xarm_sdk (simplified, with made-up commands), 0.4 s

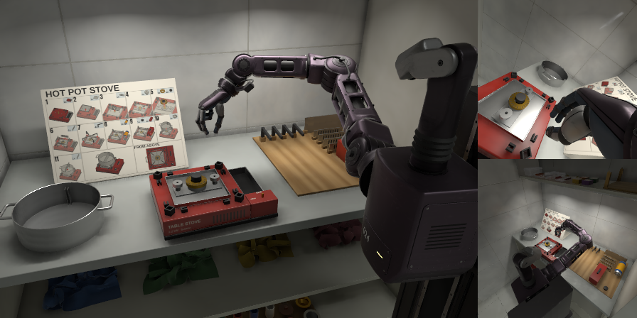R 410 -465 188, 3 15 -99, 99 14 6, 14, tips 13 26 105, 20 53 106, 6 53 105, -8 34 56, -18 33 50. Base. Camera 469 566 643, -12 -87 -47, -99 13 1
arm.set_servo_cartesian([410.1, -465.4, 187.7, 176.7, -8.4, 98.8])
arm.set_gripper_position(150)
arm.move_thumb(12.8, 26.2, 104.7)
arm.move_index(20.0, 53.0, 105.6)
arm.move_middle(5.5, 52.8, 105.3)
arm.move_ring(-8.1, 33.6, 55.6)
arm.move_little(-18.1, 32.8, 50.1)
base.move(0.0, 0.0, 0.0)

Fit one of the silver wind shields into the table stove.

arm.set_servo_cartesian([366.6, -555.8, 156.5, 175.9, -7.9, 84.8])
arm.set_gripper_position(152)
arm.move_thumb(12.9, 25.7, 104.8)
arm.move_index(20.0, 53.5, 105.4)
arm.move_middle(5.5, 53.3, 105.1)
arm.move_ring(-8.5, 33.5, 55.4)
arm.move_little(-17.6, 32.8, 49.9)
